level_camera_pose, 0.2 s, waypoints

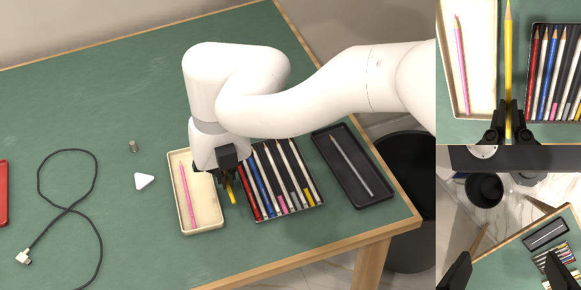R 337 568 761, 0 100 0, -31 0 -95, 89. L -68 772 589, 0 100 -2, 96 0 27, 6. Camera 846, -8 76 65, 99 11 0
R584642440500600500469500405089 L483693397500600498596500527006

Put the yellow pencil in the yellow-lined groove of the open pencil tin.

L498691400500600500597500525000
